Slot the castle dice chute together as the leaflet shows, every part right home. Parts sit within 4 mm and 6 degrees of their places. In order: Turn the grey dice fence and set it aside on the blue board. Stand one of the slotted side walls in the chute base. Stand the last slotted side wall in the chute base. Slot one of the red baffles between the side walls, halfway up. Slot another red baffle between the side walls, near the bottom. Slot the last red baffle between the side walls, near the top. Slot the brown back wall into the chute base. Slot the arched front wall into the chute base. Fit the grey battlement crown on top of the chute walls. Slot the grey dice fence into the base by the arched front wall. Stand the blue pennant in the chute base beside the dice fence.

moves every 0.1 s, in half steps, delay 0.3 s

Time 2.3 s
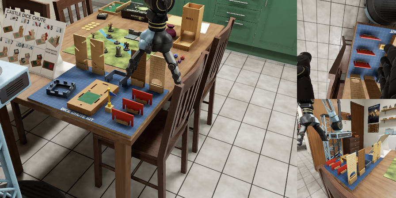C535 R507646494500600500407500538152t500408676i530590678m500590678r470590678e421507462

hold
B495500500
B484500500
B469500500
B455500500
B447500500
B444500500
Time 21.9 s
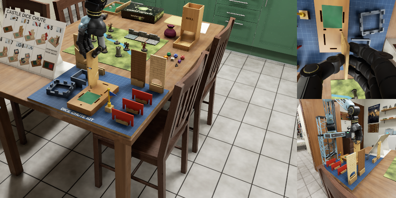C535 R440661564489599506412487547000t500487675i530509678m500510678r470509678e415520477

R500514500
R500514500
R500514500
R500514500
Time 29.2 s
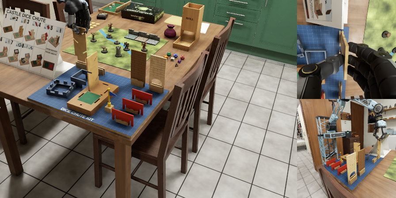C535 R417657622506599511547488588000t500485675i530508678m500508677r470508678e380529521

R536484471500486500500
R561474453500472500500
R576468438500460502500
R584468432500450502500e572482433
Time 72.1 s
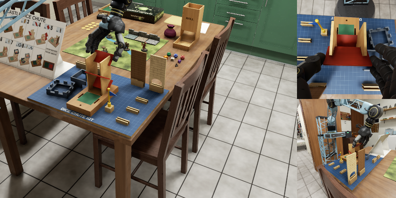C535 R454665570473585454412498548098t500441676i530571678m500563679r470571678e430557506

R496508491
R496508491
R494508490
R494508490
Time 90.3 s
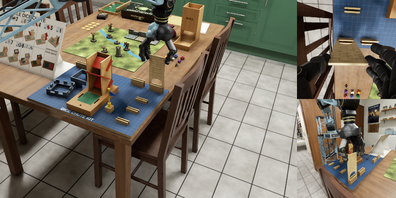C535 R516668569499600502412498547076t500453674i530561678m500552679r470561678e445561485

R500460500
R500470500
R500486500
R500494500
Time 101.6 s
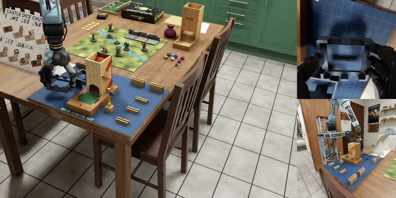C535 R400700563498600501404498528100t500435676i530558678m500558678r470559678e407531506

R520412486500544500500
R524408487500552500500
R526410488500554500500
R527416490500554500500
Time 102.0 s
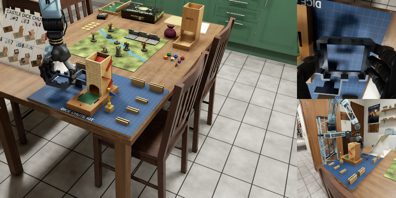C535 R402692562499600501409498541100t500435676i530558678m500558678r470559678e405525500

R530422493498556500500
R534426494498556500500
R540430495500556502500
R548436497500554502500
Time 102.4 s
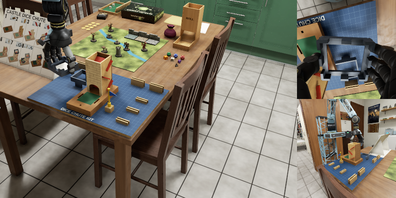C535 R407672559500600502432498573100t500435676i530558678m500558678r470559678e396512487

R557444501500554500500
R565452505500554500500
R571462505500556500500
R581474505498556500500
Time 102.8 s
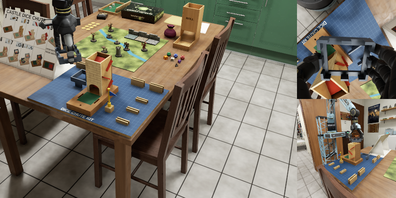C535 R416657558500600502468498595100t500435676i530558678m500558678r470559678e390506480

R585484506498554500500
R583500505500552500500
R575514504500548500500
R552526504500536500500e530524520
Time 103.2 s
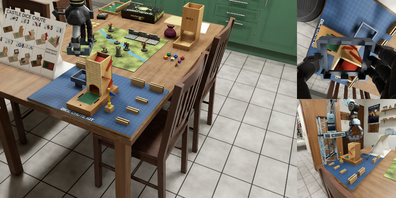C535 R431648559500600502509498600100t500435676i530558678m500558678r470559678e389506479

R528534503500522498500
R512532501500510498500
R502522500
R498512500
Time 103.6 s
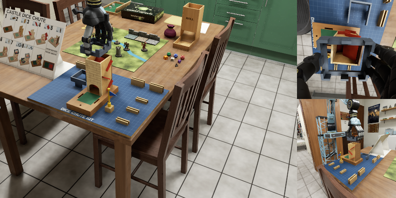C535 R447651560500600501543499590100t500435676i530558678m500558678r470559678e396511484

R498504500
hold
R500500500
hold
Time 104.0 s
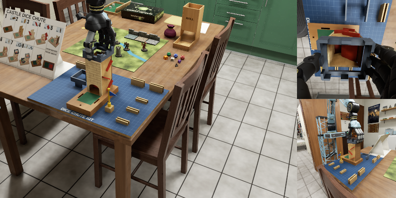C535 R448656560500600501547499588100t500435676i530558678m500558678r470559678e398513486

R500504498
R500510500
R500512500
R500510500
R500508500
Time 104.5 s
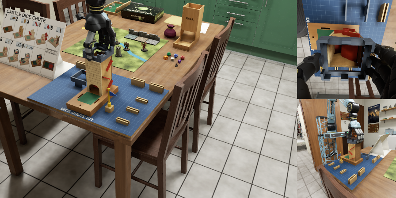C535 R448656560500600502547498588100t500435676i530558678m500558678r470559678e398513486

R500510500
R500510500
R500510498
R500510498
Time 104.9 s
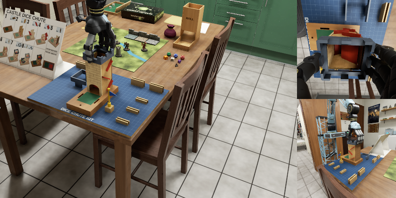C535 R448659560500600502547498588100t500435676i530558678m500558678r470559678e399514487

R500510500
R500506500
hold
hold
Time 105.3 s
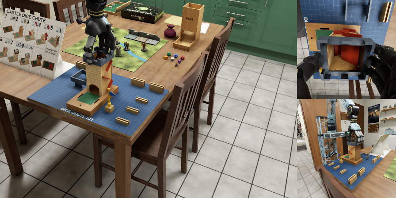C535 R448661560500600501547499588100t500435676i530558678m500558678r470559678e400515488

R500502500500500500500t500528498i500484499m500484499r500485499
R500500500t500511500i500494500m500494500r500494500
Rt500499500i500501500m500501500r500501500
hold
Ri500501500m500501500r500501500
R500498500t500500501i500501500m500501500r500501500
R500482500t500498500i500503500m500503500r500503500
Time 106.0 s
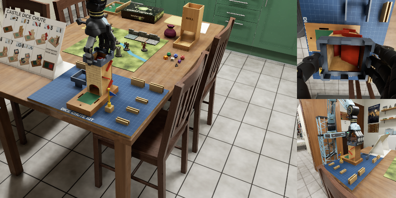C535 R448661560501600502547498588103t500433675i530559678m500559678r470560678e400515488

R500462500t500496500i500507500m500507500r500507500
R495444503t500494500i500509500m500509500r500509500
R488438507t500492500i500510500m500510500r500511500
R473456518i500509500m500508500r500508500
R456482529r500505500
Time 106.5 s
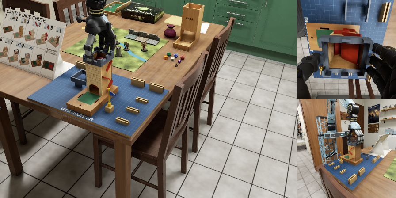C535 R448657560501600502547498588109t500431676i530563678m500563678r470563678e398513487

R450506535498500500500m500503500
R450518535497500495500t500499500i500501500
R455526534494500490500
R457534535492500484500e472512549
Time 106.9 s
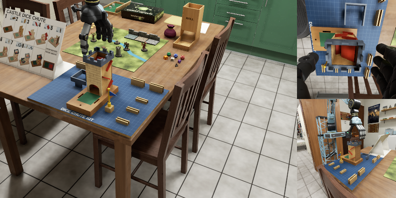C535 R443648564501600502547498588126t500424676i530574678m500573678r470573678e393510485

R456546539489500477500e474520559
R458558539488500474500e477532569
R464570541491500479500e484540574
R468580540495498488500
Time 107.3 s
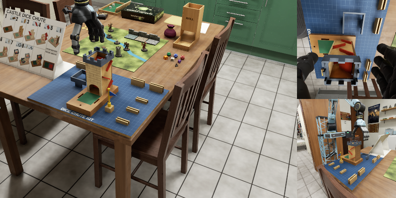C535 R433654571508600498547498588128t500423676i530575678m500574678r470574678e387511494

R473592537497498495500
R475600535
R483592527
R490574514
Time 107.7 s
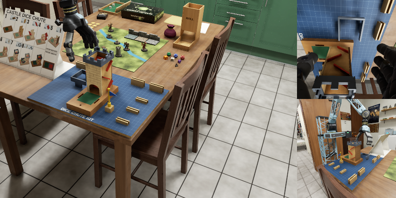C535 R425668580521597491547498588128t500423676i530575678m500574678r470574678e384519509

R499554504502500499500
R504540501
R504522499
hold
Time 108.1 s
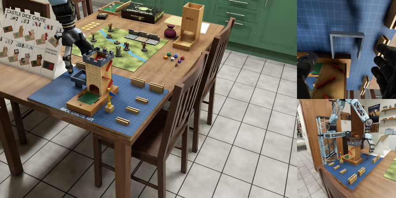C535 R421688585522597490547499589128t500423676i530575678m500574678r470574678e385532522

hold
hold
R502512499
R505526497
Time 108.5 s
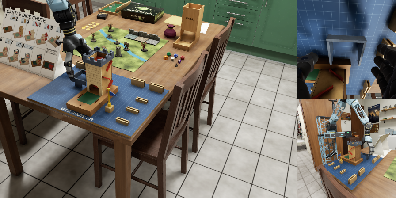C535 R422693585522597490547498588128t500423676i530575678m500574678r470574678e385535525

R505532497
R504528499
R502522499e511516507
R502518499
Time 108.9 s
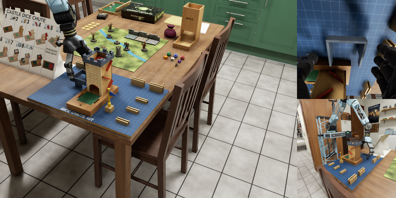C535 R422696585522597490547498588128t500423676i530575678m500574678r470574678e385536526

hold
R502502499
hold
hold
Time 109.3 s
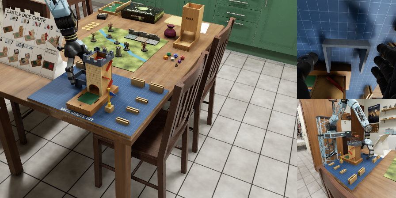C535 R423701585522597490547498588128t500423676i530575678m500574678r470574678e387540528

Rt500510501m500491501
Rt500514502m500482503
Rt500513501m500482502
Rt500511500m500482501
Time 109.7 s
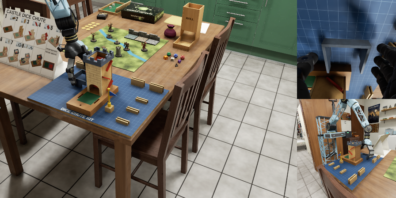C535 R424701585522597490547498588128t500423676i530575678m500574678r470574678e387540528

Rt500509499m500483500
Rt500508499m500486499
Rt500508499m500484499
Rt500510499m500483499
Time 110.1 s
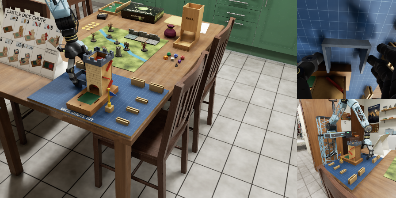C535 R424701585522597490547498588100t500435677i530575678m500558680r470574678e387540528

Rt500512499
Rt500515499
Rt500518499
Rt500521499
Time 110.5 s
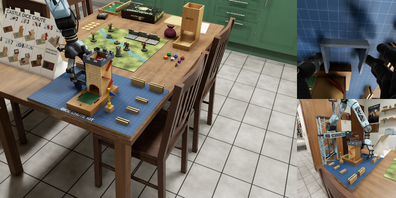C535 R424701585522597490547498588089t500438676i530575678m500550680r470574678e387540528

R500498500
R500484500
R500470500
R500462500
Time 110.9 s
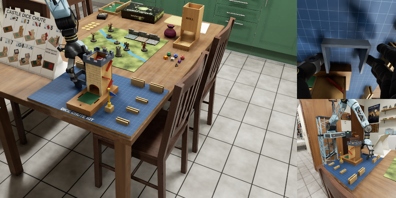C535 R424701585522597491547498588088t500441676i530575678m500553681r470574678e387540528

R500468500
R500482500
hold
hold
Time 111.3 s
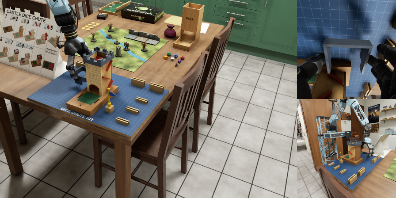C535 R424696585522597491546498589088t500444676i530575678m500555681r470574678e387537526

hold
R488492483500490500500
R476486461502478500500
R469482439502466500500
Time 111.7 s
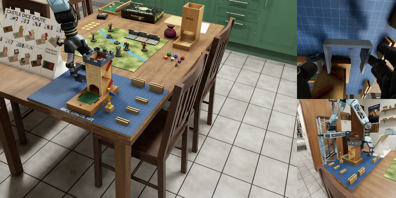C535 R424694585522597490547498588088t500444676i530575678m500556681r470574678e386535524

R472480428500454500500
R479482425500448502500
R485482424500446502500
R497486427500444502500
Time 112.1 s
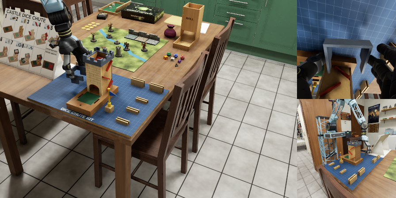C535 R419691575524597496528497596088t500444676i530575678m500556681r470574678e384529520

R505488429500444500500
R512488433500446500500
R516490434500446502500
R523492438500448502500
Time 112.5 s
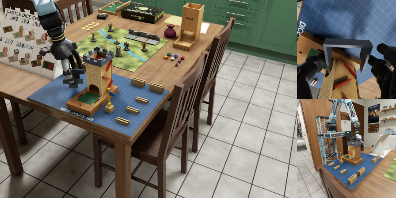C535 R416688560523597506487497599088t500444676i530575678m500556681r470574678e382518508

R526492442500448502500
R526496453500454502500
R528500459500464502500e547498450
R528500468500468500500
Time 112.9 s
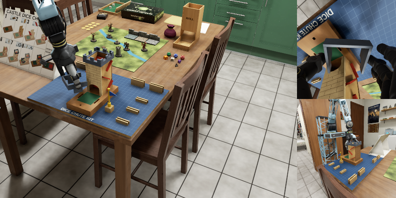C535 R420686546518597515448497586088t500444676i530575678m500556681r470574678e387513496

R527504473500468500500
R533508475500470502500e566514446
R538512480500472502500e566520446
R533514489500472500500e563524451
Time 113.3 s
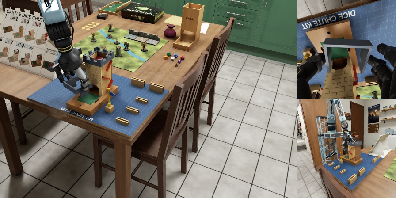C535 R426685538513597519426497567088t500444676i530575678m500556681r470574678e397512485

R529518499502478500500e557528466
R523522506502484500500
R516522512500492500500
R508516510
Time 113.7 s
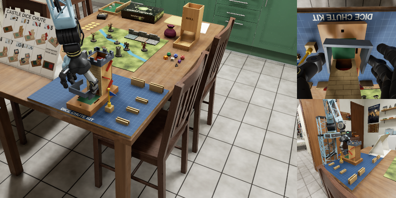C535 R433688535509597521414497550088t500444676i530575678m500556681r470574678e411516474

R503508505
hold
hold
hold
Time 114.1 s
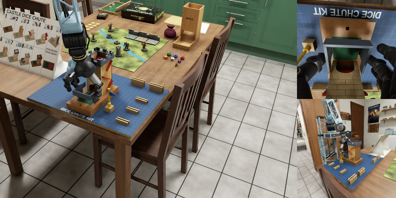C535 R436692537507597522411496546088t500444676i530575678m500556681r470574678e418521473

hold
R500500500
R501502504500500498500
R503504505502498499500
R501504504
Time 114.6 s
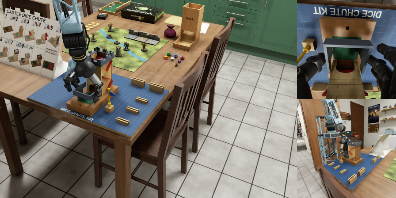C535 R436692537507597522411496546088t500444676i530575678m500556681r470574678e417521474

R502506500500500500500
R500508500
R498510500
R500510498
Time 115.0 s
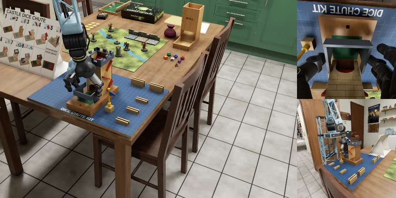C535 R436693538508597523411496545088t500444676i530575678m500556681r470574678e417521476

R500512500
R500512500
R500510500
R500510500
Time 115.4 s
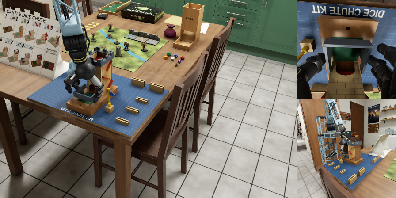C535 R436694537508597523411497545088t500444676i530575678m500556681r470574678e416522478

R500512500
R498512500
R500510500
R500510500
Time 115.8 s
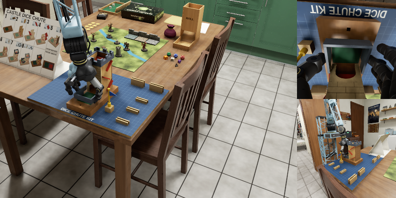C535 R437697537508597523411496545088t500444676i530575678m500556681r470574678e416523482

R500510500
hold
hold
Rt500495500m500501500
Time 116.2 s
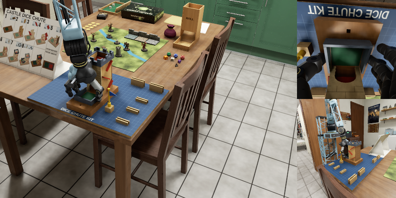C535 R437700538508597523411496545088t500444676i530575678m500556681r470574678e415524485

Rt500487500m500515499
Rt500484499m500518498
Rt500485499m500518497
Rt500490500m500510498
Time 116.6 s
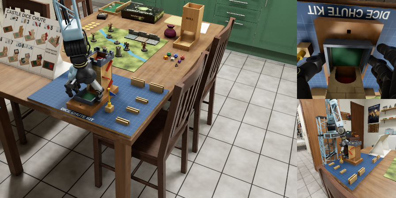C535 R436700538508597523411496545091t500443676i530575678m500557681r470574678e415524486

Rt500493500m500503499
hold
Rt500497500m500499500
Rm500499500
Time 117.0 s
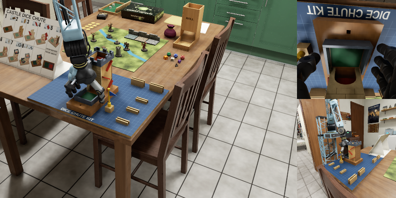C535 R436701538508597523411496545124t500428675i530575678m500575678r470574678e415525487

hold
hold
R499488498t500503501i500499500m500499500r500499500
R497476495t500506501i500495500m500496500r500496500
R497470493t500509500i500492500m500492500r500492500
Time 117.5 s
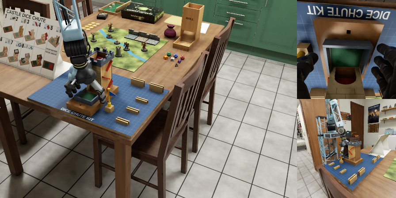C535 R436701538508597523411496545128t500423675i530575678m500575678r470574678e415525487

R498470491t500510500i500490500m500490500r500490500
R498468489t500508500i500489500m500489500r500489500
R499466487t500506500i500489500m500489500r500489500
R502470482t500505500i500488500m500488500r500488500
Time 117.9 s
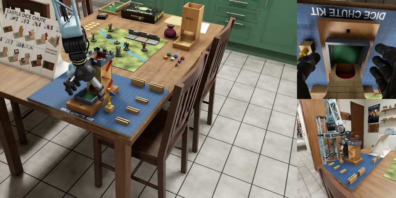C535 R436696536508597523411497545116t500430676i530569678m500569678r470569678e415522481

R508476477502500500500t500506500i500488500m500488500r500488500
R512480474504500499500t500507500i500488500m500488500r500488500
R517482471505500497500t500509500i500489500m500489500r500489500
R521486474507500497500t500509500i500489500m500489500r500489500
